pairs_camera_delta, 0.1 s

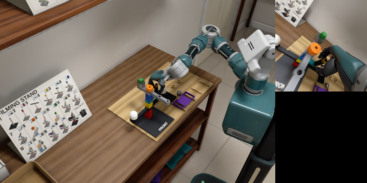R 101 -14 1456, 0 68 74, -76 -48 44, 32, tips 15 23 125, 24 71 125, 7 70 125, -10 40 66, -21 39 60. Base. Camera 1179, 1 -73 -69

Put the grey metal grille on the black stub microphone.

position x=+5 y=-7 z=+2 rotation rx=+0.0 ry=+0.2 rz=+0.2 grip=+1 thumb thumb_x=+1 thumb_y=+1 thumb_z=-1 index index_x=+0 index_y=+0 index_z=+0 middle middle_x=+0 middle_y=+1 middle_z=+0 ring ring_x=+0 ring_y=+0 ring_z=+0 little little_x=+0 little_y=+0 little_z=+0 | base forward=+0 left=+0 turn_left=+0.0
